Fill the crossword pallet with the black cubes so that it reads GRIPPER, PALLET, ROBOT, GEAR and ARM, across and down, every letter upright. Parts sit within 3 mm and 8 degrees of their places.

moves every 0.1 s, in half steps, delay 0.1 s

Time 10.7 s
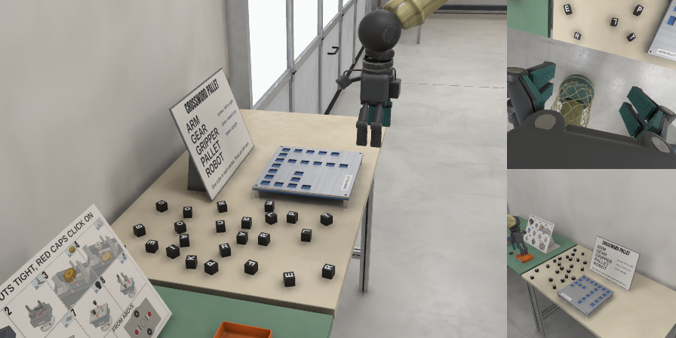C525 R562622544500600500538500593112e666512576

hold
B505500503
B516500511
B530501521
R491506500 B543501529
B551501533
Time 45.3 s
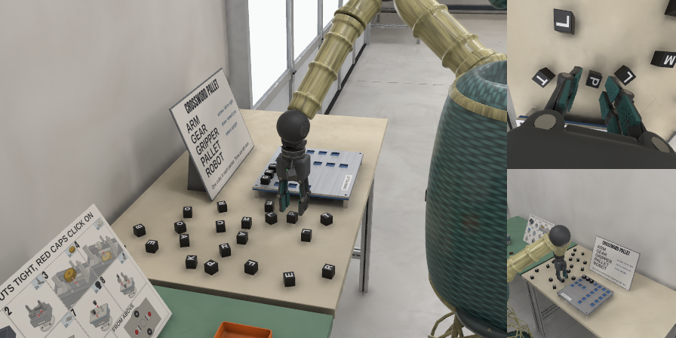C525 R521694596500600500410500543042e590554652

R499506497500502500500
R498514495500504500500
R499522497
R500524500e487514500
R500518500e490512502
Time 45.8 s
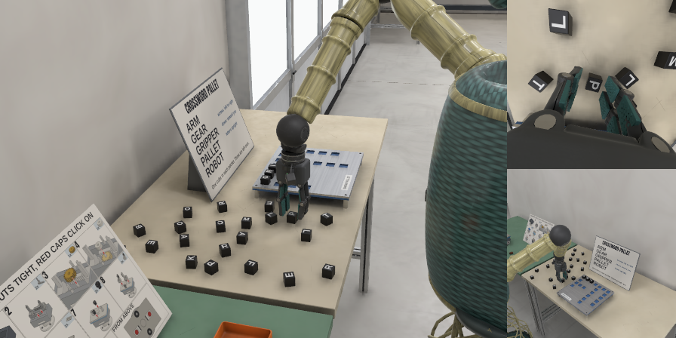C525 R521697596500600500411500545042e588555651

R500510500e494508499
Re496502498
hold
R501500498
hold
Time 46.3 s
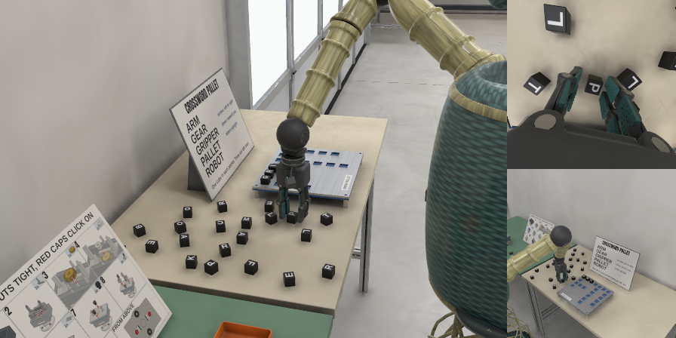C525 R521699596500600500411500545042e587557651

R500500500500502500460
R500500500500502500460
R498500499500500500460
R498500499500500500472
R500496500
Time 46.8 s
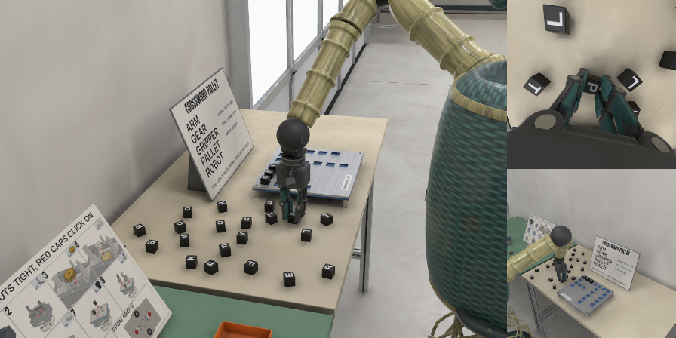C525 R521700596500600500411500545024e586557651

R500484500
R500464500e521486502
R500436509502498501500e544474507
R498414524e563468513
R496414550501498498500e575478524
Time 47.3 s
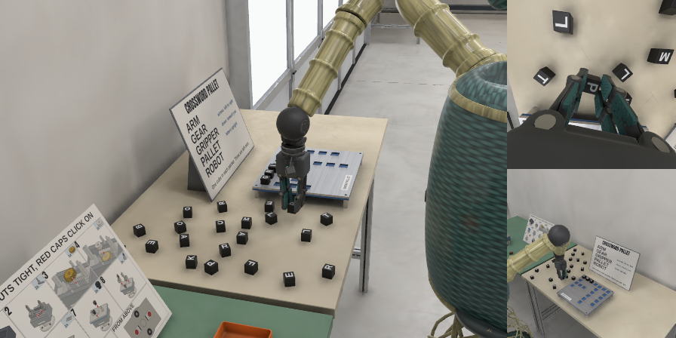C525 R521689597499600500411499545024e592553652

R491430577499496497500
R487460600498494499500
R486486615500494500500
R486498620503494499500e545532540
R484500619503494499500e539536537
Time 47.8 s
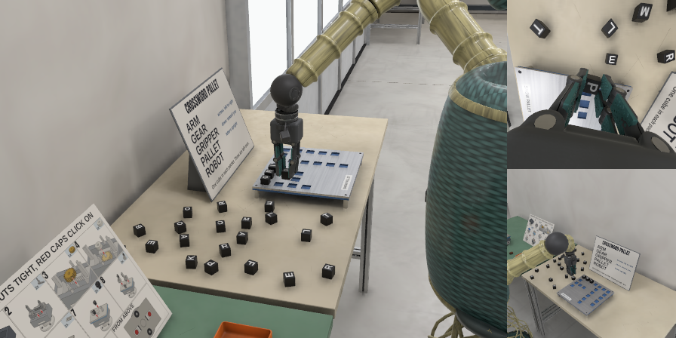C525 R518676622500600499409500541024e611553661

R486502620502494501500e534534530
R487502618502494501500e529532527
R487506613502494501500e522532523
R487512604502494501500e512532520
R488522586502496501500e505532516
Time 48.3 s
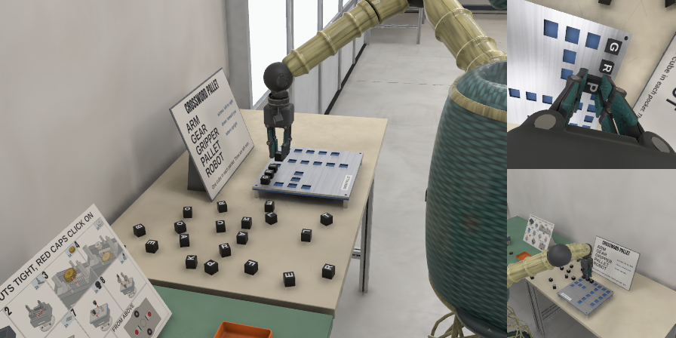C525 R515677653500600499406500535024e620563669

R491530568503496499500e495528513
R495532543503496499500
R497528523502496501500
R498524508
R499518502
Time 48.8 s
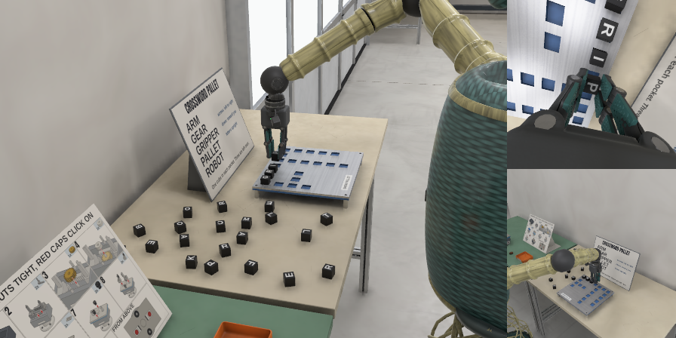C525 R513685667500600500405500532024e619570673

hold
R499504497
hold
hold
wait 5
R501502498
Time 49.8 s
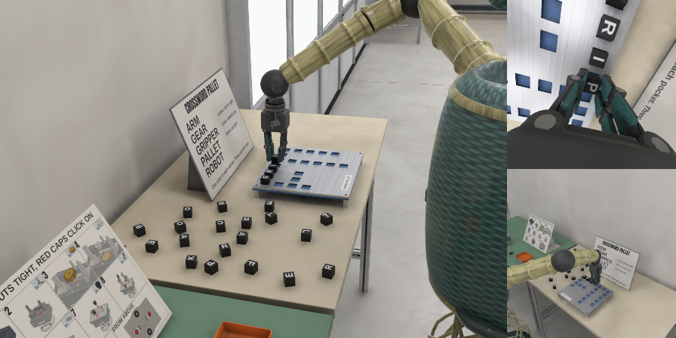C525 R513687667500600500405500532024e618571673

R502506496
R502512496
R501514498
R500512500
R500508500
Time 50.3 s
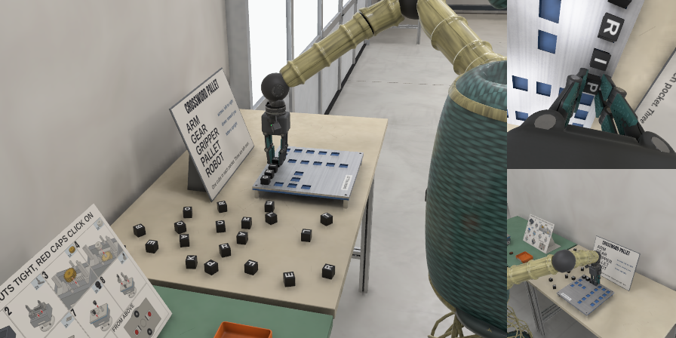C525 R513690667500600500405500532024e618572673

hold
hold
hold
R498500499500500500518
hold
hold
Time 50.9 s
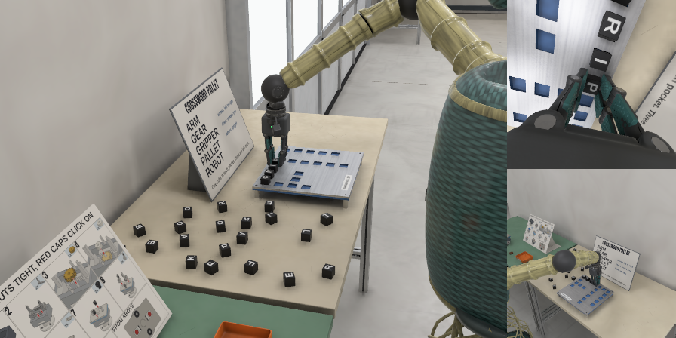C525 R513691667500600500405500532029e617572673

hold
R501490498
R501476498e513494500
R499456493500498500500e514484496
R495436484500496500500e512474490
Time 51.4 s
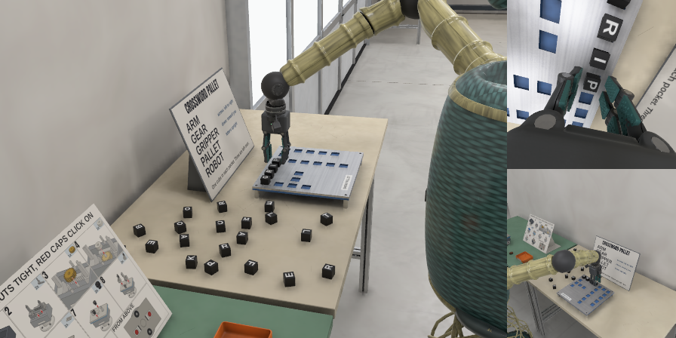C525 R513687667500600500405500532042e618572673

R486438463500490500500e500470487
R478462436501482498500e479478484
R468486412501476498500e458484482
R460496397500474500500e444488477
R458498387500472500500e435488472
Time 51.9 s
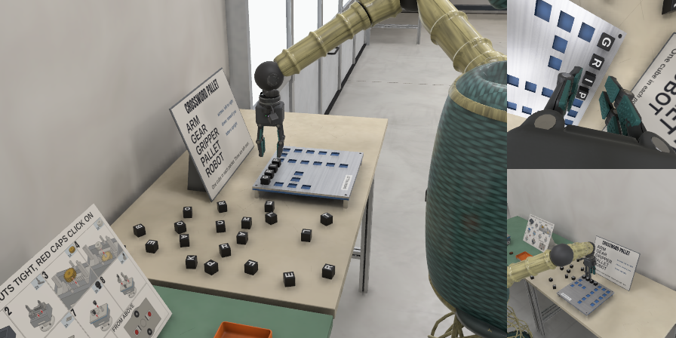C525 R507677651500600500401500517042e615565669

R459500385500472500500e433490469
R458500384500472500500e432490466
R459500385500474500500e431492463
R458500387499474502500e429494462
R459500385497472501500e429498460
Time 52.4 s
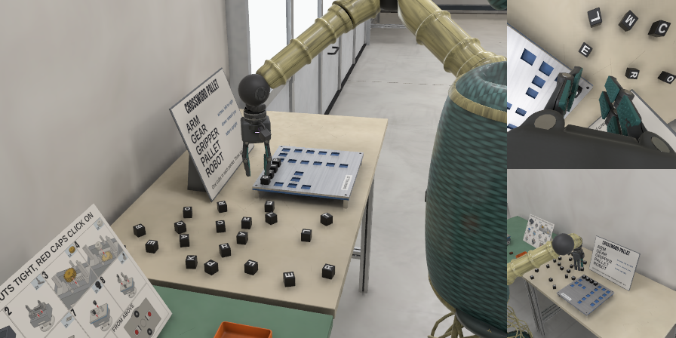C525 R496676620500600501400500491042e597562660

R459500385498472499500e427500454
R458500387500472500500e426502451
R458498387499474502500e427504450
R458498387499474502500e429506446
R459500385499474502500e429508442
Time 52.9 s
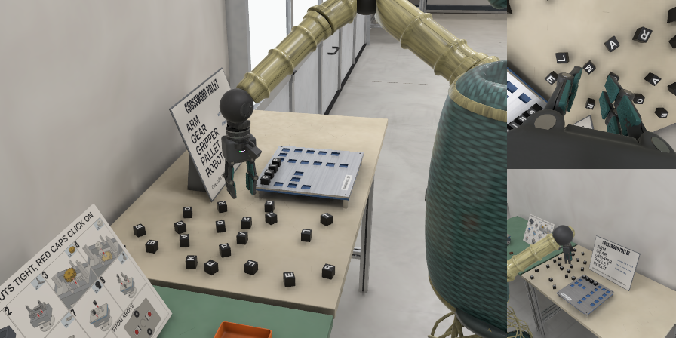C525 R484676589500600501406500466042e576562647

R459500385498472499500e430512440
R458504387498472499500e429516437
R459512390499474502500e430522435
R461524395499474502500e434528437
R464540406499472502500e436538441
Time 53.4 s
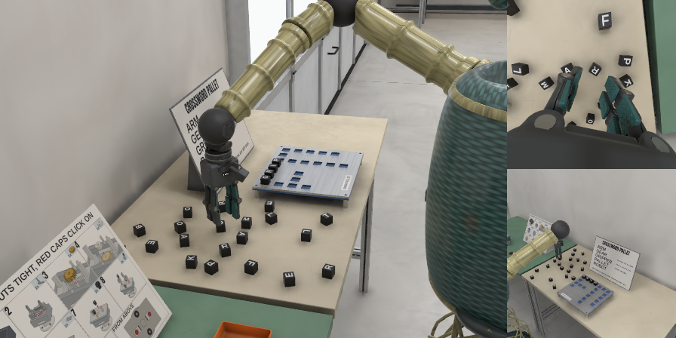C525 R473678558501600500418501443042e557565629

R473552424499474502500e445542450
R479554446499474502500e459542467
R487546468499478502500e472536480
R494534486499488502500e484526492
R498522495499494502500
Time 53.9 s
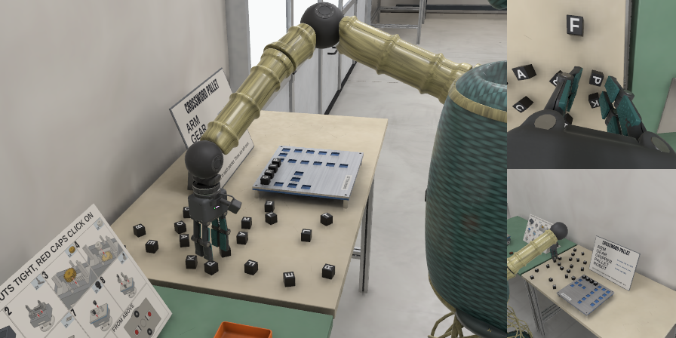C525 R467691542501600500433500426042e543576617

R500512500
R502506501
hold
R500500500
hold
hold
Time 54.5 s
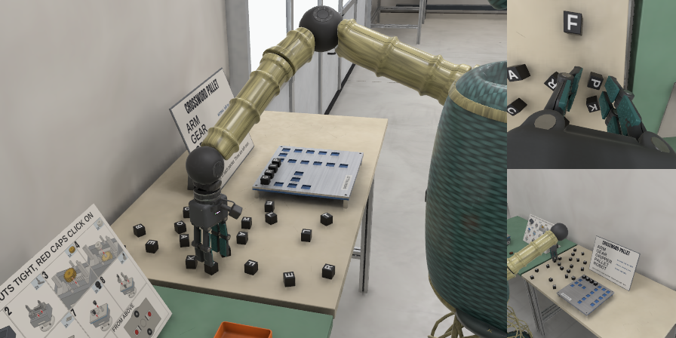C525 R467694542500600500434500425042e542578617

hold
hold
R502500501
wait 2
R500500500
hold
R498500499
R493502496500502500500
R489506492500504500500
R490514493
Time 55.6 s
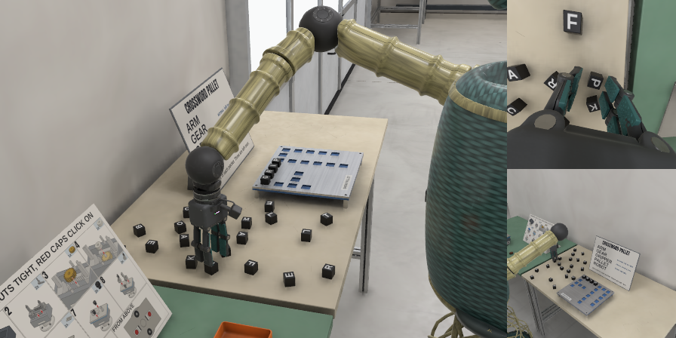C525 R467694542500600500434500425042e542578617

R497518496
R500520500
R500518500
R501514498
R501508498
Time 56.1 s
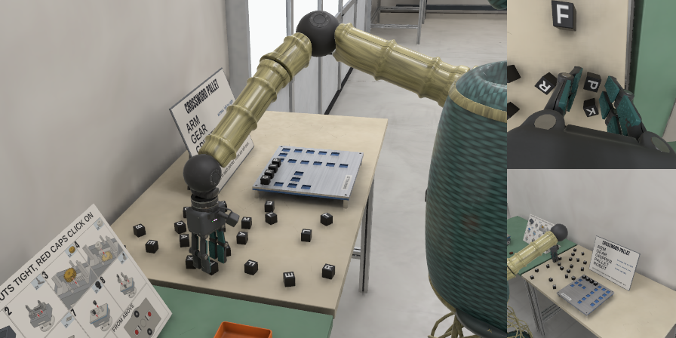C525 R465698541500600500433500426042e540581615

R500504500
hold
hold
hold
R500498500500500500460
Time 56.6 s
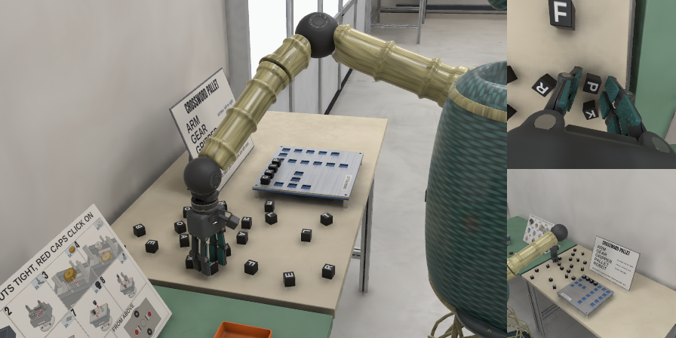C525 R465700541500600500433500426042e539581615

R500500500500500500460
R500500500500500500462
hold
R501490498
R502474501e506490506
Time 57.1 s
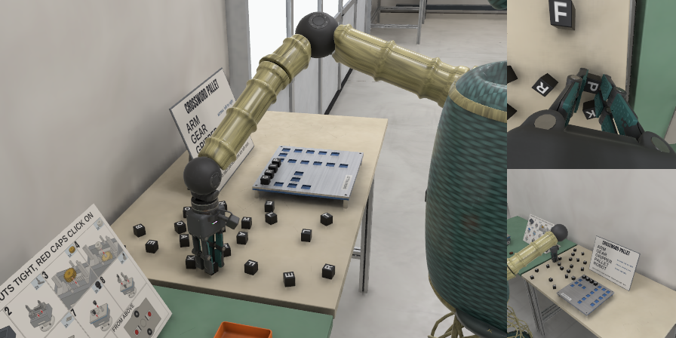C525 R465699541500600500433500426024e539581615

R503446506e518474514
R507418517500504500500e530456521
R515408540500510500500e544446533
R526420566501518498500e556448548
R535448591501524498500e562460563
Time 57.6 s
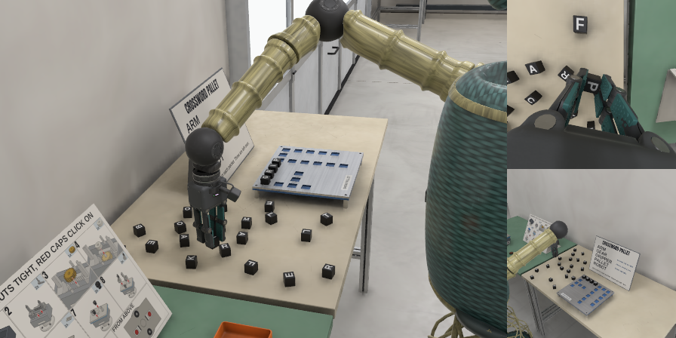C525 R468681547499600500429499430024e546572619

R540478608499526497500e566474572
R542496616499526497500e569482571
R544500617501526498500e571488570
R544498617500524500500e573490566
R544500617500524500500e573490562
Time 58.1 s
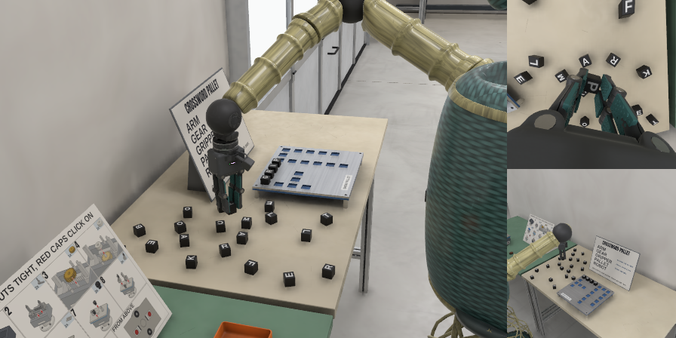C525 R479677577500600500414500449024e564565638

R544500617501526498500e573494559
R542500616501526498500e573496555
R542500616501526498500e575500551
R542500616503526499500e576502549
R542498616503526499500e575504547
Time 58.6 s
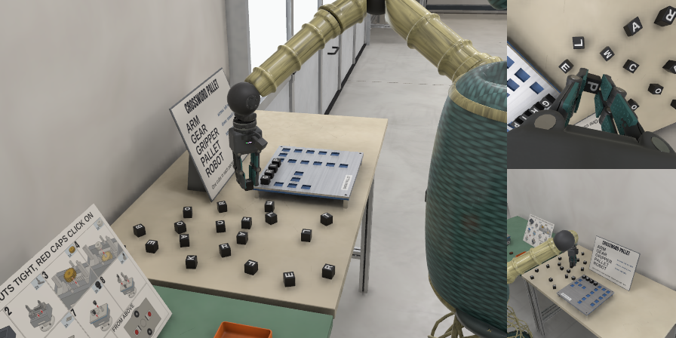C525 R491677609500600499404500471024e585564655

R542498617501526498500
R542500616500524500500
R542500616500524500500e573512537
R542498616503526499500e571514533
R542500616503526499500
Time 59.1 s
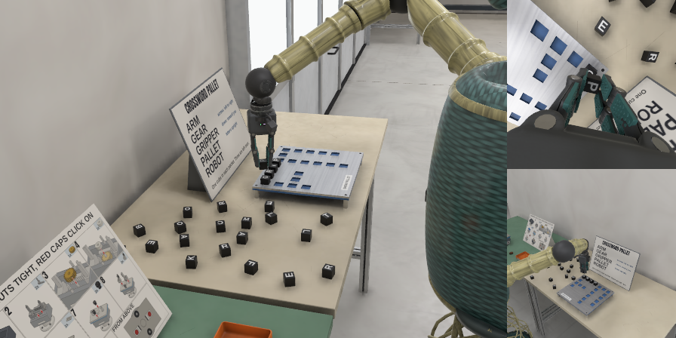C525 R503677641500600499400500494024e606566667

R542502613500526500500
R542504609500526500500e558516524
R536510599501526498500e544518519
R529522581501524498500e528518515
R519530558503522499500e515516510
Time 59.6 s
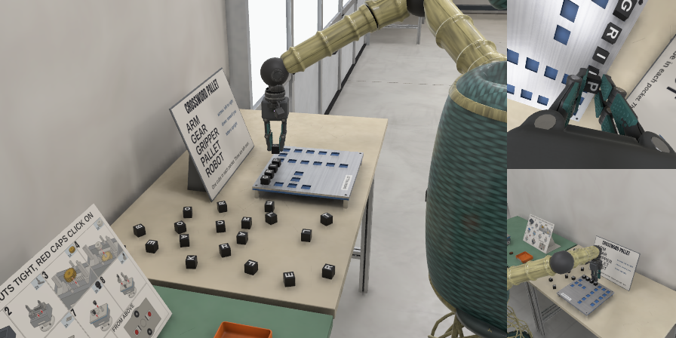C525 R514679670500600499402500519024e623570674

R512532533503520499500
R505526516502514501500
R502520505
R502514501500502500500
R501508498
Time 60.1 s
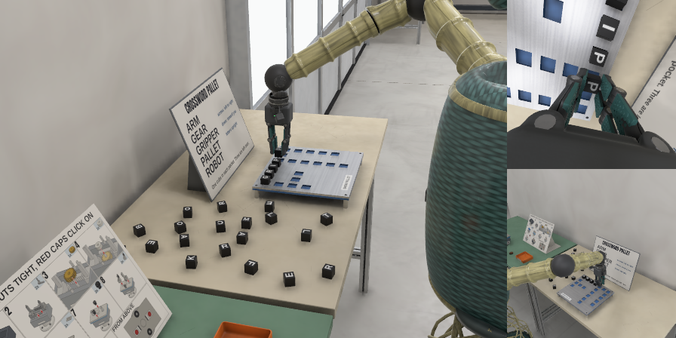C525 R516686677500600500405500531024e624574675

R499502497
hold
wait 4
R499498497
hold
hold
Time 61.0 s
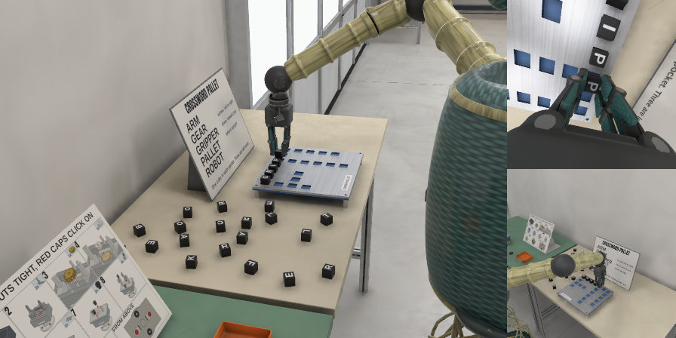C525 R516687677500600500405500531024e624574675

hold
R503504499
R503508499500502500500
R503512499
R500512500
R500512500
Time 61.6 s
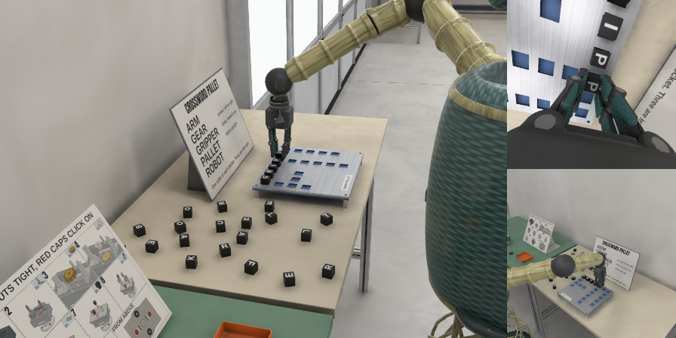C525 R517688677500600500405500532024e623574676

R498508499
R499504497
hold
R501500498
hold
R500500500500500500518
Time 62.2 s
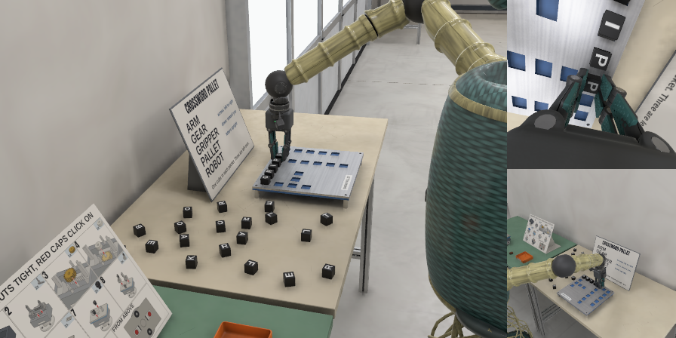C525 R517690677500600500405500532024e623575676

hold
hold
hold
R499496497
R499484497
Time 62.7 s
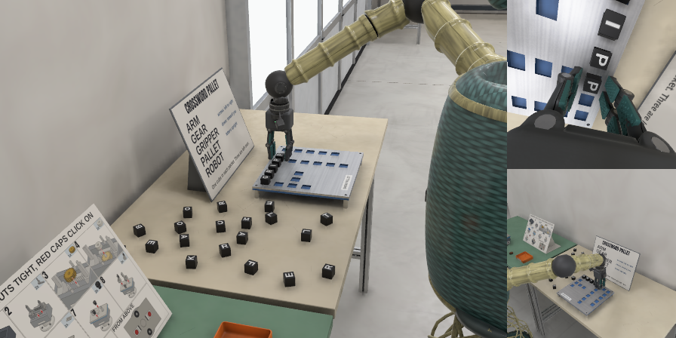C525 R517691677500600500405500532042e623575676

R499468497e512492499
R498446490500506500500e514480494
R497434476500514500500e511466488
R489448449500530500500e494460481
R484472424501548498500e473456474
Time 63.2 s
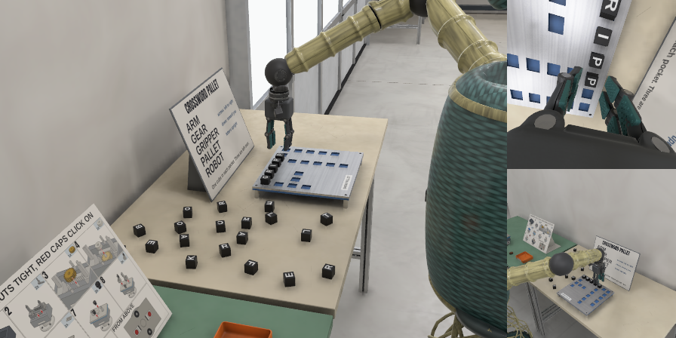C525 R516679673499600500408499540042e625570674

R480490401499558497500e456454467
R477496386498562499500e447452463
R477500381498562499500e439452456
R477500381500562500500e436452450
R478510384498562499500
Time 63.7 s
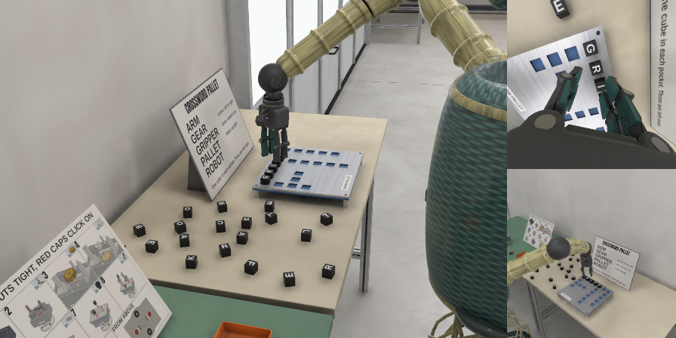C525 R510677645500600500443500582042e613558665

R479520387498562499500
R480534397498562499500e420468437
R484546412498562499500e420480441
R487552434497562501500e428490448
R490548456499556502500e440494455
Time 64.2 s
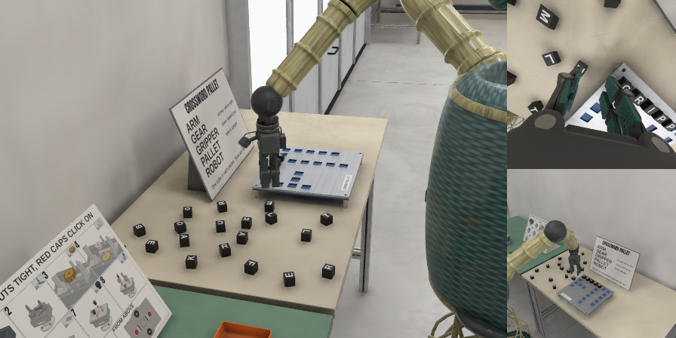C525 R505685618501600500498500600042e592548648

R495540475500538500500
R497528489500520500500
R499516497
R500508500
hold
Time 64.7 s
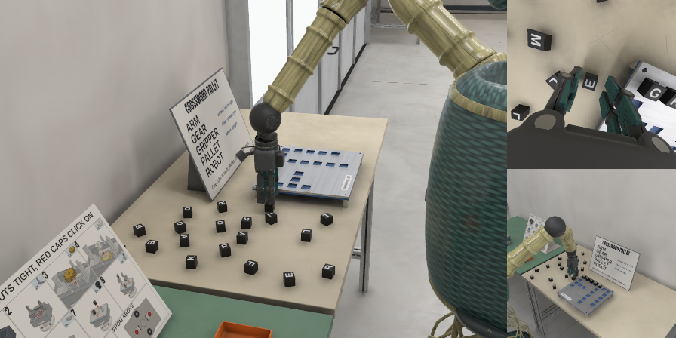C525 R504693613500600501523499597042e581547640

hold
hold
R505502496500502500500
R508508493500504500500
R507514495
R504518497
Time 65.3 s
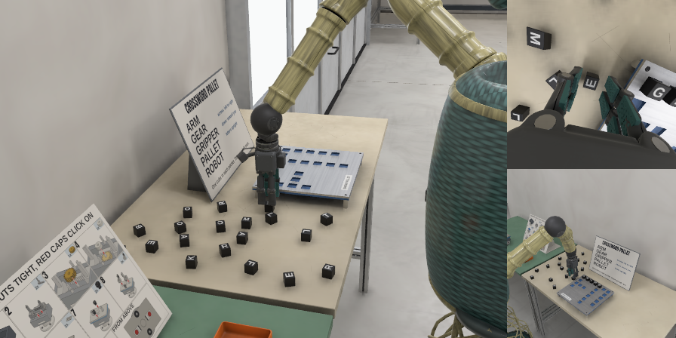C525 R505694612500600500524500597042e581547639

R500520500
R500518500
R500514500
R500508500
hold
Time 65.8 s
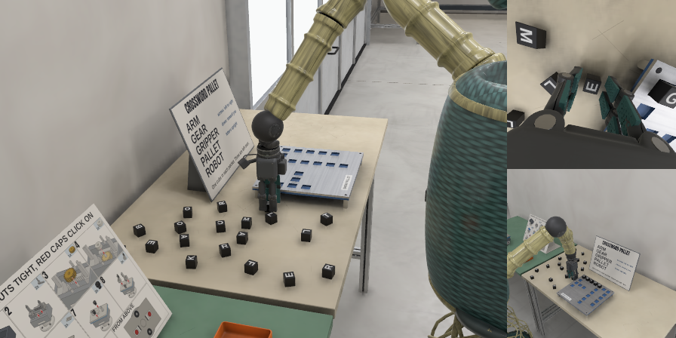C525 R505699612500600500525500597042e578549639

hold
hold
R501500498500500500460
R501500498500500500460
R500500500500500500460
R498500499500500500474
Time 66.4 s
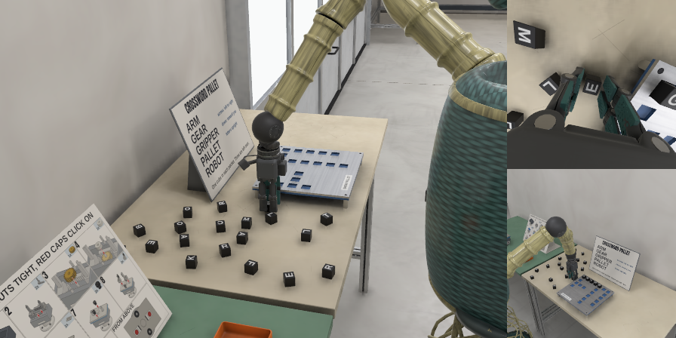C525 R505700612500600500525500597026e578549639

hold
hold
R500490500
R500474500e520492509
R502446505500504500500
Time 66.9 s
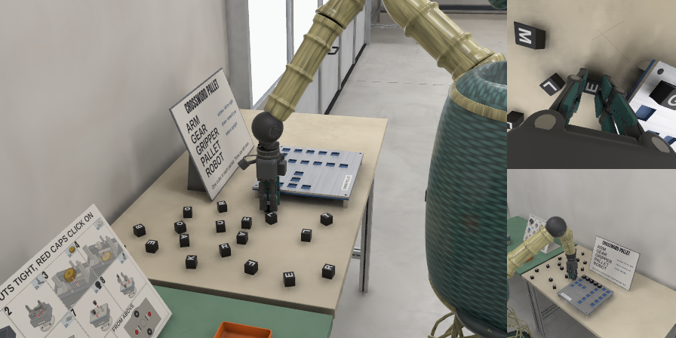C525 R505699612500600500525500597024e578549638

R504418518500510500500
R509408539500524500500
R513420566498542499500e568464516
R516448593498556499500e561478521
R519478612498562499500e546492520
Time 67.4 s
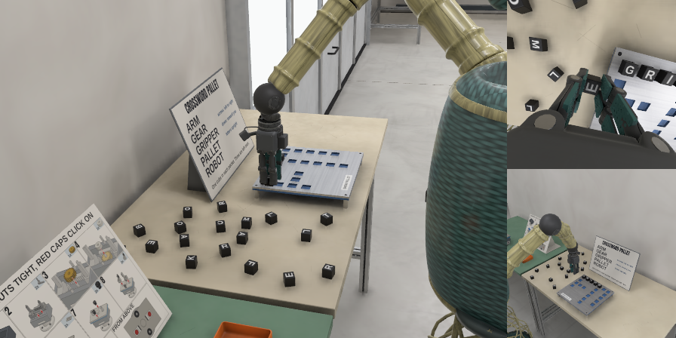C525 R507679621500600500542500591024e593539641

R520494620501564498500e535500519
R522498620501564498500e529502518
R522500620503562499500e521504516
R521502622503564499500
R521504618500564500500
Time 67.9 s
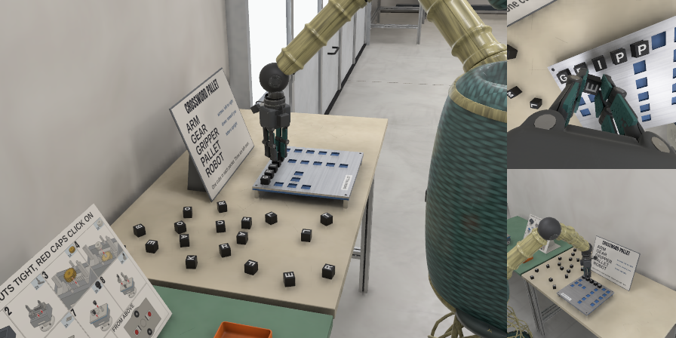C525 R513676653500600499586500552024e603539647

R519506612500562500500e509512514
R519512601503562499500e496514512
R515524583503564499500e484516505
R510530558501558498500
R506530535501548498500
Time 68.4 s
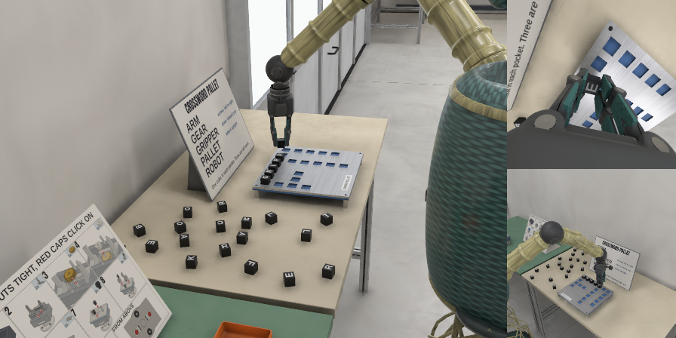C525 R518680681500600499600500494024e604543651

R502526517502534501500
R502520505502516501500
R500512500
R500508500
hold
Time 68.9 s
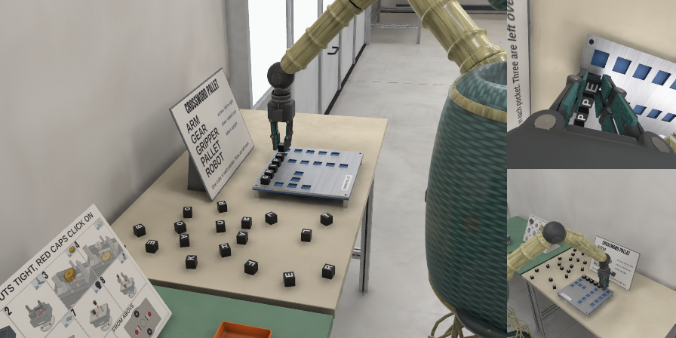C525 R519686687500600500595500468024e599546650

hold
hold
R503506495
R504514493
R503516495
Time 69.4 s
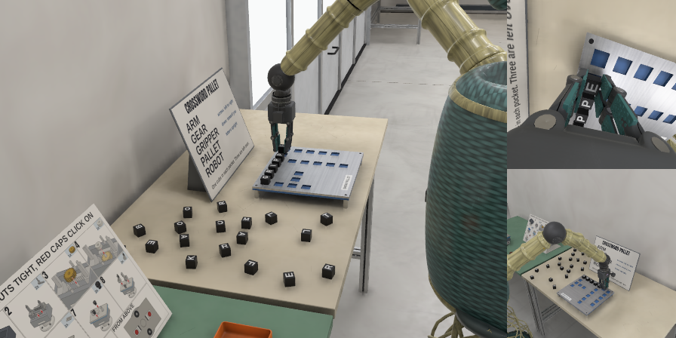C525 R519688686500600500595500468024e599546650

R501514498
R500512500
R500510500
hold
hold
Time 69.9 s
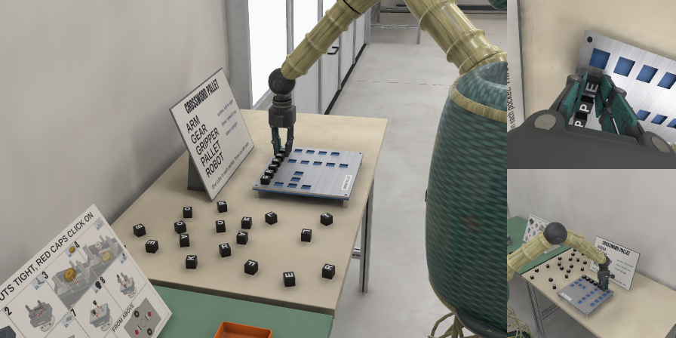C525 R519690686500600500595500468024e597548651

R498506499500500500518
hold
hold
hold
R501488498e511498506
